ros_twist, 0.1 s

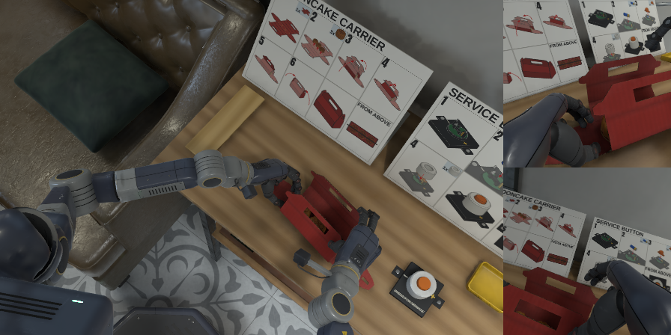R 592 -106 116, 39 41 -83, 91 -4 41, 84, tips 14 -6 124, 23 93 125, 7 92 125, -10 40 66, -21 39 59. L 575 61 19, 7 -56 -83, -99 4 -11, 32, tips 16 -23 125, 24 -70 125, 7 -71 125, -10 -40 66, -22 -40 60. Base. Camera 202 -188 1291, 26 26 -93, 73 -69 1

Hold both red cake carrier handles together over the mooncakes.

right_twist: {linear: {x: 0.013, y: -0.005, z: 0.003}, angular: {x: 0.00, y: 0.00, z: 0.00}}
right_gripper: {position: 0.083}
right_thumb: {thumb_x: 0.000, thumb_y: 0.000, thumb_z: 0.000}
right_index: {index_x: 0.000, index_y: 0.000, index_z: 0.000}
right_middle: {middle_x: 0.000, middle_y: 0.000, middle_z: 0.000}
right_ring: {ring_x: 0.000, ring_y: 0.000, ring_z: 0.000}
right_little: {little_x: 0.000, little_y: 0.000, little_z: 0.000}
left_twist: {linear: {x: 0.000, y: 0.000, z: 0.000}, angular: {x: 0.00, y: 0.00, z: 0.00}}
left_gripper: {position: 0.037}
left_thumb: {thumb_x: 0.000, thumb_y: 0.000, thumb_z: 0.000}
left_index: {index_x: 0.000, index_y: 0.000, index_z: 0.000}
left_middle: {middle_x: 0.000, middle_y: 0.000, middle_z: 0.000}
left_ring: {ring_x: 0.000, ring_y: 0.000, ring_z: 0.000}
left_little: {little_x: 0.000, little_y: 0.000, little_z: 0.000}
cmd_vel: {linear: {x: 0.000, y: 0.000}, angular: {z: 0.00}}
